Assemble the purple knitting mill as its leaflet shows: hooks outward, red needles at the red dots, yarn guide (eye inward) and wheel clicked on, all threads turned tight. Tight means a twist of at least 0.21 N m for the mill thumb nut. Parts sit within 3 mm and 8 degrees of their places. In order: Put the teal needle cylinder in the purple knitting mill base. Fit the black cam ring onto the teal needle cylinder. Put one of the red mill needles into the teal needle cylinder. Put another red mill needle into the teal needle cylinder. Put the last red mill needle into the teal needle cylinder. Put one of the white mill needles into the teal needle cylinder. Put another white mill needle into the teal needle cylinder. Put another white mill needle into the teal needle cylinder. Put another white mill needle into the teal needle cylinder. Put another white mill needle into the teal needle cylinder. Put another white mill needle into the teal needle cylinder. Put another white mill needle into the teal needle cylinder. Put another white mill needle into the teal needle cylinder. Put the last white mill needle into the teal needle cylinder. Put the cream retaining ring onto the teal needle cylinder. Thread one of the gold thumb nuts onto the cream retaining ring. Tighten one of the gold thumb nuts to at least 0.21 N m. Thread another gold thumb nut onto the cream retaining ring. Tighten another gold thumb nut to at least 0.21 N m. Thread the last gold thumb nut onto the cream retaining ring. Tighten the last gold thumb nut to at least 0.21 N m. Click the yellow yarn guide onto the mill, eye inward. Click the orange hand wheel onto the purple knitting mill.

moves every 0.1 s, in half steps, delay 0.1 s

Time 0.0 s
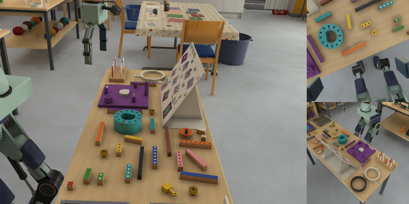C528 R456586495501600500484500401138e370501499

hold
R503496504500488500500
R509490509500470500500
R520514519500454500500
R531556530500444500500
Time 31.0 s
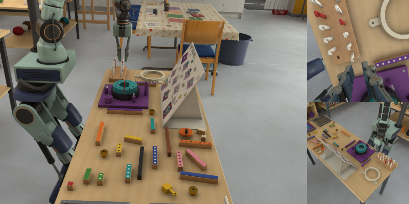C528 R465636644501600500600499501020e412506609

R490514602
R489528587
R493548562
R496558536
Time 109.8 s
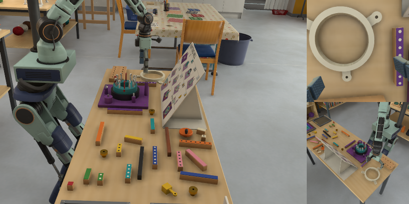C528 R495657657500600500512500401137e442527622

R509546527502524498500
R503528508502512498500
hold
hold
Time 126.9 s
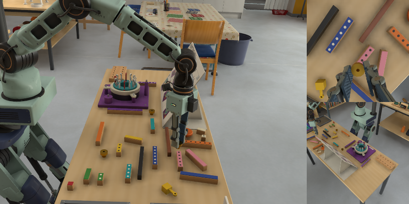C528 R528644466502600499555500583025e449532472

R469484603502464502500
R469484605500462500500
R469484603500462500500
R469486605502462502500
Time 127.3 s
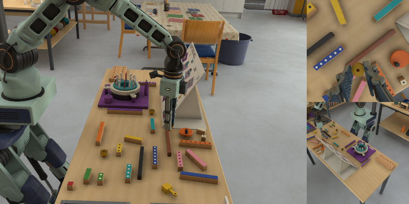C528 R521641489502600500530500595025e445525479

R471488603502464502500e491482539
R469490603500464500500
R469488605500462500500
R469490603502462502500
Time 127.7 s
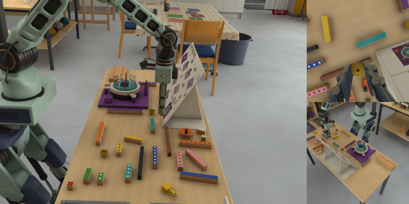C528 R514638512502600500502500600025e443522488

R469492605502462502500
R469494605500464500500
R469494605500464500500
R471494605502462500500
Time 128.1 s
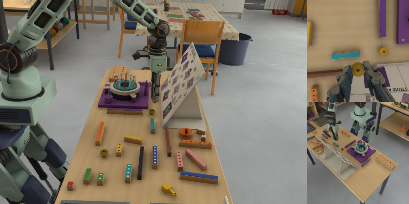C528 R507637535501600500474500597025e444521496

R471496605502462500500
R469496605500464500500
R469498605500464500500
R469498605502462500500
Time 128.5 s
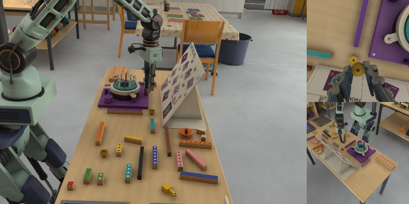C528 R500636560501600500445500584025e446524505

R469498603502462498500
R469498605502462498500
R469498605500464500500
R469498607500464500500
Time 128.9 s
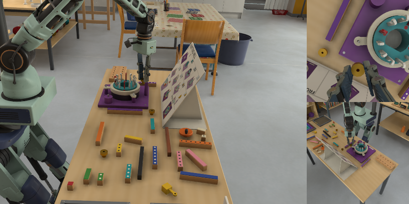C528 R494635580501600501426500567025e450529516

R469500605500462500500e522542553
R470502601502462500500e531554546
R472518595502460500500e548580536
R476534580502460498500e562606524
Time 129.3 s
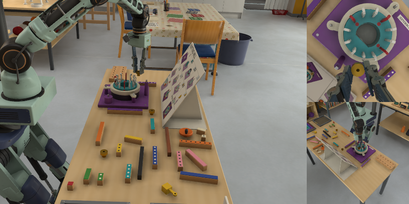C528 R486637605500600500408500540025e456541526

R488544547502474498500e551592508
R498544516502488500500e531560498
R500526500502496500500e515526494
R500510498
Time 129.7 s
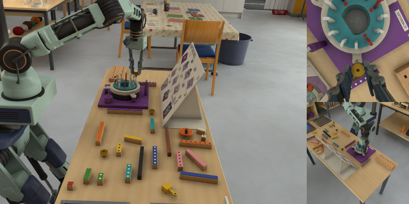C528 R485645611501600501404500528025e464555527

hold
hold
R498502498
R496504498500498500500
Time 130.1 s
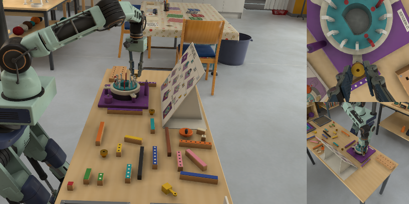C528 R485645611501600501404500528025e464555527

R496504498
R498504500
R500506500
R500508500
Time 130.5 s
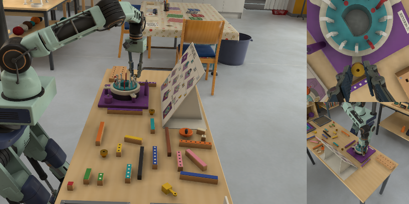C528 R484646611501600501404501527025e464556527

R500512500
R500514500
hold
hold
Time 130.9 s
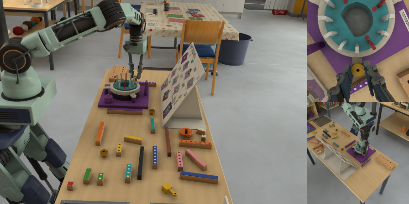C528 R485648610501600501404500527025e465557527

R498502500
hold
R498502500498508500500
R498502500498546500500
R498502500500586500500
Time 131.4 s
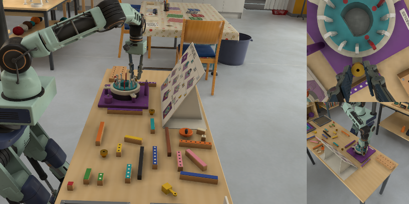C528 R485648610501600501406501534025e464556528

R498502500500604500500
R498502500500610500500e489484511
R498502500500610500500
R498502500500608500500
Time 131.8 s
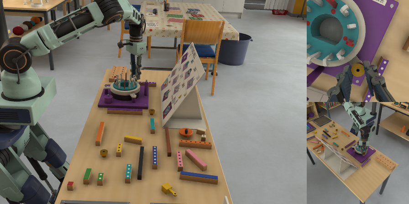C528 R484648611501600501457500590025e461551530

R498502500500608500500
R498502500500610500500
R498502500500610500500
R498502500500608500500e484484512
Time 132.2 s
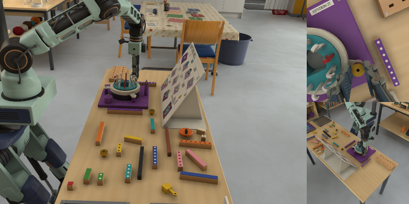C528 R484648611501600501546499589025e457547533

R500502500500608500500
R500502498500610500500
R500502498500608500500
R500502498500610500500
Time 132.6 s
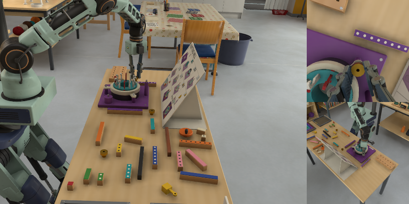C528 R484648611501600500593499538025e453543537

R500502498500610500500
R500502498500610500500
R500502498500608500500
R500502498500608500500e482490516
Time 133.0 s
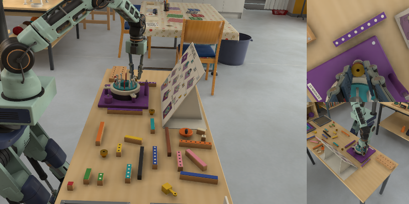C528 R484649611500600501591500458025e448540541

R500502498500610500500
R500502498500608500500
R500502498500608500500
R500502498500610500500
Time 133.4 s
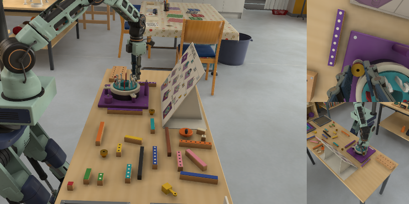C528 R484649611500600501531501405025e443538545

R500502498500608500500
R500502498500608500500
R500502498498608500500
R500502498498608500500e482498518
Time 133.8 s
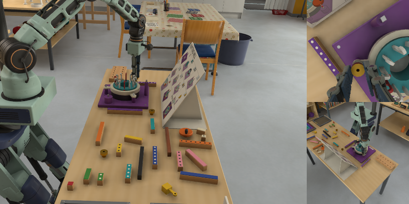C528 R484649611500600501452501412025e438536549

R500502498500608500500
R500502498500610500500
R500502498498610500500
R500502498498608500500
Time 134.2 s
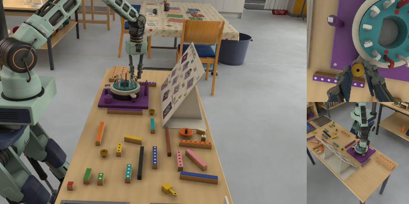C528 R484649611500600501403501475025e433536553

R500502498500608500500
R500502498498602500500
R500502498498566500500
hold
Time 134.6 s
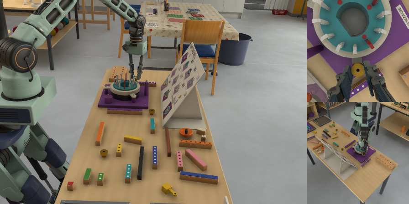C528 R484649611500600501414500551025e429536557

hold
hold
R502502498498500500510
R502502498500500500508
